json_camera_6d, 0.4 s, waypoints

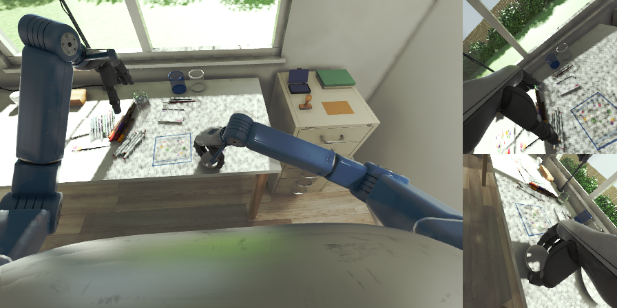R -87 20 840, 0 59 81, -76 -53 38, 76, tips 22 18 176, 30 116 178, 5 116 178, -17 111 173, -39 114 155. L -394 -218 723, 0 59 81, 7 81 -59, 136, tips 21 15 175, 30 -148 177, 6 -149 178, -18 -150 173, -40 -147 146. Camera 727, 0 -59 -81
{"right": {"position": [-0.087, 0.020, 0.840], "rotation": [-0.650, 0.615, -0.447, -0.760, -0.529, 0.378], "gripper": 0.076, "thumb": [0.022, 0.018, 0.176], "index": [0.030, 0.116, 0.178], "middle": [0.005, 0.116, 0.178], "ring": [-0.017, 0.111, 0.173], "little": [-0.039, 0.114, 0.155]}, "left": {"position": [-0.394, -0.218, 0.723], "rotation": [0.998, -0.056, 0.041, 0.070, 0.806, -0.588], "gripper": 0.136, "thumb": [0.021, 0.015, 0.175], "index": [0.030, -0.148, 0.177], "middle": [0.006, -0.149, 0.178], "ring": [-0.018, -0.150, 0.173], "little": [-0.040, -0.147, 0.146]}}

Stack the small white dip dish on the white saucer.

{"right": {"position": [-0.070, -0.033, 0.820], "rotation": [-0.650, 0.615, -0.446, -0.760, -0.530, 0.377], "gripper": 0.059, "thumb": [0.022, 0.029, 0.175], "index": [0.030, 0.110, 0.178], "middle": [0.006, 0.109, 0.177], "ring": [-0.017, 0.109, 0.173], "little": [-0.039, 0.111, 0.155]}, "left": {"position": [-0.394, -0.218, 0.723], "rotation": [0.998, -0.055, 0.042, 0.070, 0.807, -0.587], "gripper": 0.136, "thumb": [0.021, 0.015, 0.175], "index": [0.030, -0.148, 0.177], "middle": [0.006, -0.149, 0.178], "ring": [-0.018, -0.150, 0.173], "little": [-0.040, -0.147, 0.146]}}
